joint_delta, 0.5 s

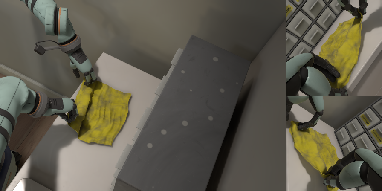R joints 116 30 -95 103 -153 80 -111, 534 83 57, 17 -4 -99, 92 36 14, 0, tips 14 34 105, 20 43 106, 6 39 106. L joints 46 65 -24 116 86 -83 44, 540 235 29, -1 0 -100, -87 49 1, 24, tips 13 -21 104, 18 -57 105, 3 -58 105. Torso joints 139. Camera 668 -277 874, 7 50 -86, 98 11 14

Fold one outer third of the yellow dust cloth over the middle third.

R500499500499500500499500t500521491i497487494m498494496 L480488495495474519485501t500501500i500500500m500500500
